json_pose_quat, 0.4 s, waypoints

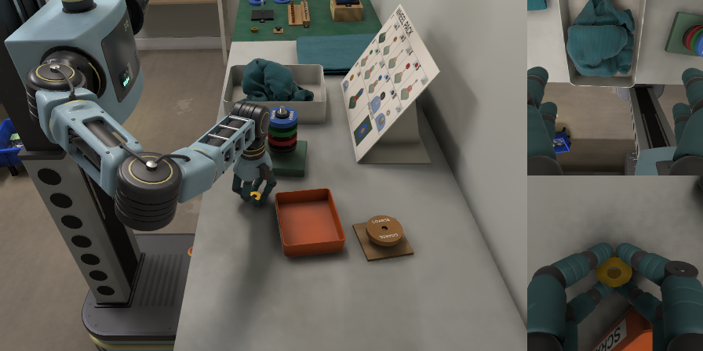R 404 -161 15, 0 0 -100, 78 63 0, 2, tips 19 -9 130, 19 9 131, -19 8 130, -19 -9 130. L 479 232 397, 0 0 -100, 0 -100 0, 112, tips 19 66 131, 19 -66 131, -19 -66 131, -19 66 131. Base. Camera 456 -877 716, -3 75 -66, 100 1 -3
{"right": {"position": [0.404, -0.161, 0.015], "rotation": [0.001, -0.432, -0.902, -0.001], "gripper": 0.002, "thumb": [0.019, -0.009, 0.130], "index": [0.019, 0.009, 0.131], "middle": [-0.019, 0.008, 0.130], "ring": [-0.019, -0.009, 0.130]}, "left": {"position": [0.479, 0.232, 0.397], "rotation": [0.000, -1.000, 0.000, 0.001], "gripper": 0.112, "thumb": [0.019, 0.066, 0.131], "index": [0.019, -0.066, 0.131], "middle": [-0.019, -0.066, 0.131], "ring": [-0.019, 0.066, 0.131]}, "base": [0.000, 0.000, 0.000]}

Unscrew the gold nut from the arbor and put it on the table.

{"right": {"position": [0.404, -0.161, 0.014], "gripper": 0.027, "thumb": [0.018, -0.021, 0.131], "index": [0.019, 0.022, 0.131], "middle": [-0.019, 0.021, 0.131], "ring": [-0.019, -0.023, 0.131]}}
